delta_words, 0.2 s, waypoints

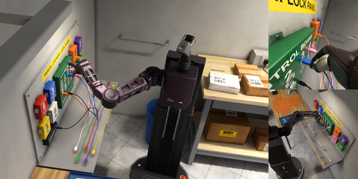R -309 996 1464, -50 86 7, 14 0 99, 0, tips 9 36 103, 13 50 105, 6 38 53, -8 35 47, -18 35 43. Base. Camera 2152, 5 59 80, 100 -8 0

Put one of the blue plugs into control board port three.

R left 8 near 2 ccw 1 open 1t505509496i503486494m500499502r500500501l500500502 B500500500
